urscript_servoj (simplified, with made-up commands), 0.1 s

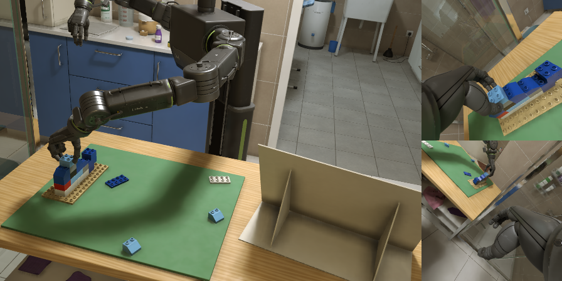R joints 111 77 -94 120 108 -65 -9, 439 -242 267, 0 0 -100, 61 79 0, 53, tips 13 6 104, 20 72 106, 6 72 105, -8 34 55, -18 33 50. L joints 88 49 -98 58 122 -52 -47, 646 320 111, 0 -2 -100, -71 71 -2, 32, tips 12 -15 104, 20 -59 105, 5 -60 105, -8 -36 47, -18 -35 43. Torso joints 705. Base. Camera 863 1365 742, -48 -74 -47, -86 50 9
right: servoj([1.9333, 1.3416, -1.6350, 2.0877, 1.8857, -1.1400, -0.1649])
right: rq_move(86)
right: set_thumb([0.013, 0.006, 0.104])
right: set_index([0.020, 0.072, 0.106])
right: set_middle([0.006, 0.072, 0.105])
right: set_ring([-0.008, 0.034, 0.055])
right: set_little([-0.018, 0.033, 0.050])
left: servoj([1.5315, 0.8468, -1.7142, 1.0187, 2.1217, -0.9052, -0.8161])
left: rq_move(153)
left: set_thumb([0.012, -0.015, 0.104])
left: set_index([0.020, -0.059, 0.105])
left: set_middle([0.005, -0.060, 0.105])
left: set_ring([-0.008, -0.036, 0.047])
left: set_little([-0.018, -0.035, 0.043])
set_torso([0.705])
set_base([0.000, 0.000, 0.0000])

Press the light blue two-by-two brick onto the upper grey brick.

right: servoj([1.9377, 1.3405, -1.6320, 2.0857, 1.8897, -1.1455, -0.1638])
right: rq_move(87)
right: set_little([-0.017, 0.033, 0.050])
left: servoj([1.6186, 0.8632, -1.7715, 1.0522, 2.1450, -0.9295, -0.7856])
left: rq_move(91)
left: set_thumb([0.012, -0.005, 0.104])
left: set_index([0.020, -0.072, 0.105])
left: set_middle([0.005, -0.073, 0.105])
left: set_ring([-0.008, -0.035, 0.050])
left: set_little([-0.017, -0.033, 0.046])
set_torso([0.702])
set_base([0.000, 0.000, -0.0002])
